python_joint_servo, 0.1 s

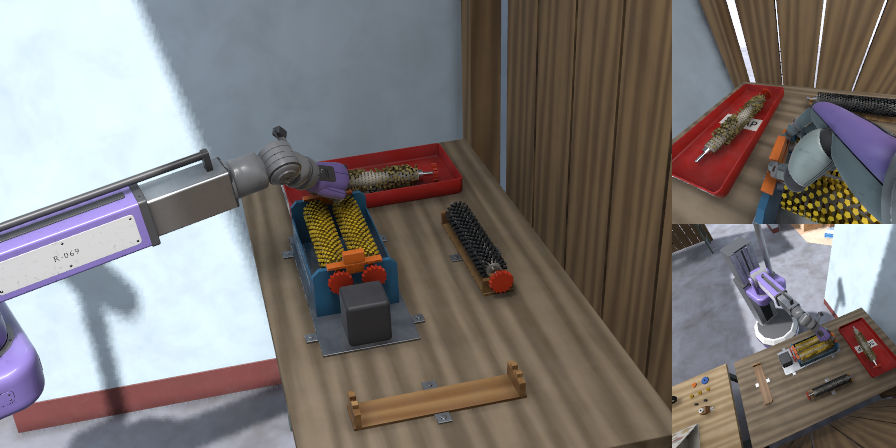R joints 10 96 137 29 -53 19, 806 -11 127, 22 62 -76, 93 -38 -4, 14, tips 14 23 121, 16 72 122, 7 33 70, -8 29 65, -17 31 57. Torso joints 510. Base. Camera -60 -1506 1042, 44 75 -50, 83 -55 -8
arm.servo_j([0.170, 1.674, 0.137, 0.509, -0.919, 0.329])
arm.gripper.move(0.014)
arm.move_thumb(0.014, 0.023, 0.121)
arm.move_index(0.016, 0.072, 0.122)
arm.move_middle(0.007, 0.033, 0.070)
arm.move_ring(-0.008, 0.029, 0.065)
arm.move_little(-0.017, 0.031, 0.057)
torso.move(0.510)
base.move(0.000, 0.000, 0.000)

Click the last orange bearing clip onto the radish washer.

arm.servo_j([0.171, 1.676, 0.139, 0.509, -0.921, 0.328])
arm.move_index(0.015, 0.073, 0.122)
arm.move_ring(-0.009, 0.029, 0.065)
arm.move_little(-0.016, 0.031, 0.057)
